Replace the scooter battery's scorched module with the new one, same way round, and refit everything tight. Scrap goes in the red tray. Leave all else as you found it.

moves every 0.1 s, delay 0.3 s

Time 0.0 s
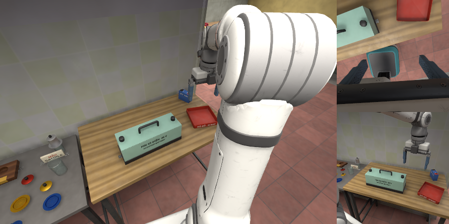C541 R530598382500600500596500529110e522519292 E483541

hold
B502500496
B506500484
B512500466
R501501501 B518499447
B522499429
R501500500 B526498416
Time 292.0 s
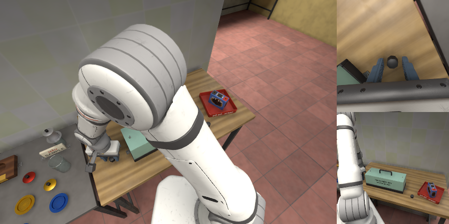C552 R435664309500600500400500499035e485531285 E508553

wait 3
R500495500
R500488500500499500500
R501475500500495500500
R502464501500491500500
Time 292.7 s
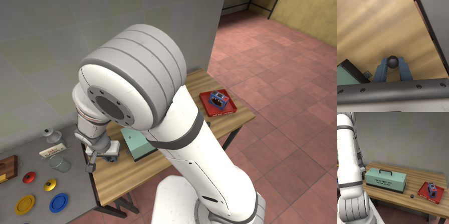C552 R435664309500600500400500499023e485531285 E508553

R506456503500487500500
R510453506500483500500
R517455510500481500500
R524460513500480499500
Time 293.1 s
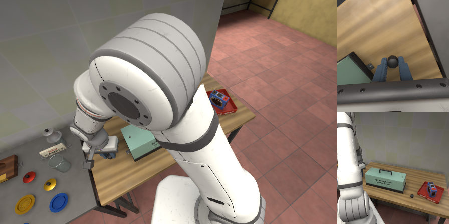C552 R435652309499600500401499489023e494525280 E508553

R531470517500480499500
R535479519500481499500
R532490518501482500500
R526499514501484500500
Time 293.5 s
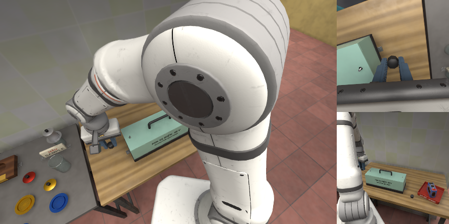C552 R442635313499600499406499465023e506520277 E508553

R515505509500490499500
R506509504500496499500
R501507501
hold
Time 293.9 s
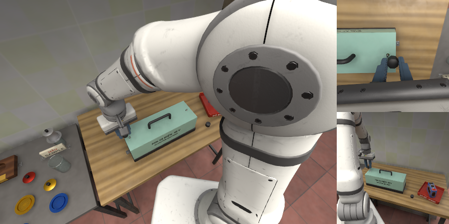C552 R456630321499600500420499440023e515517275 E508553

hold
hold
hold
R500501500
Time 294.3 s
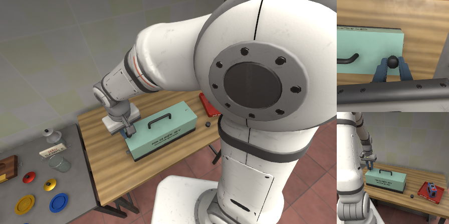C552 R457632321500600500421500439023e514517276 E508553

R500503500
R500504500
R500504500
R500505500
R500505500
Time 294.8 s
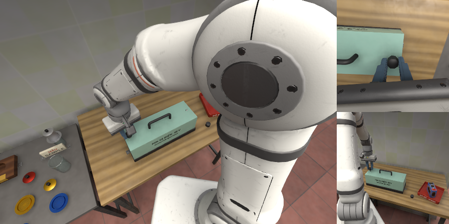C552 R457633321500600500421500439023e514517276 E508553

R500505500
R500505500
R500504500
R500505500
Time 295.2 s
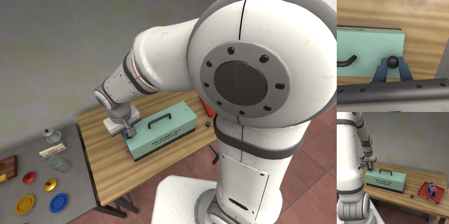C552 R457635321500600500421500439023e513517277 E508553

R500500500
hold
hold
hold
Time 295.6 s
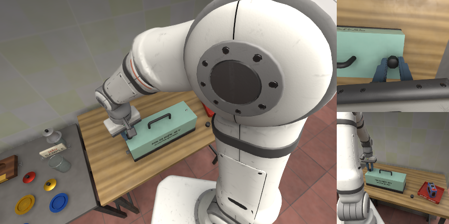C552 R457636321500600500421500439023e513518278 E508553

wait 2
R500500500500509500500
R500501500500527500500
R500501500500540500500
R500502500500545500500
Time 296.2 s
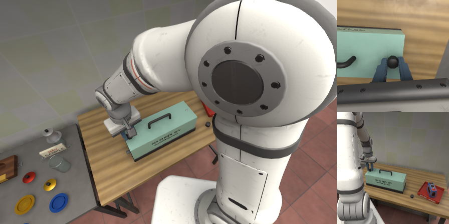C552 R457636321500600500418500443023e513518278 E508553

R500502500500547500500
R500502500500547500500
R500501500500547500500
R500501500500546500500
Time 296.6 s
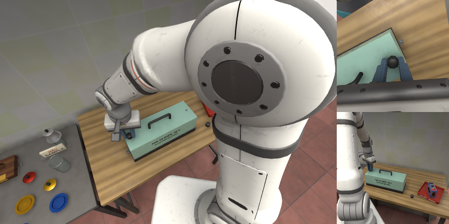C552 R457636321500600500400500494023e513518278 E508553

R500502500500546500500
R500502500500547500500
R500502500500547500500
R500501500500546500500
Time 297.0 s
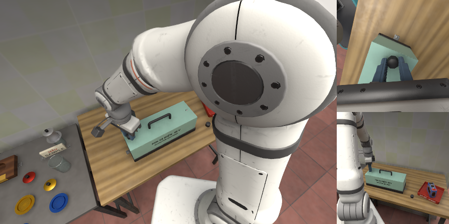C552 R457636321500600500419500559023e513518278 E508553

R500501500500546500500
R500502500500547501500
R500502500500547501500
R500502500500546500500
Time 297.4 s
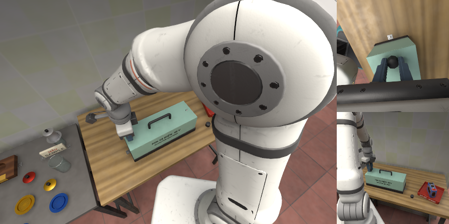C552 R457636321500600500475500597023e512518278 E508553

R500501500500546500500
R500501500500547500500
R500502500500547501500
R500502500500547501500
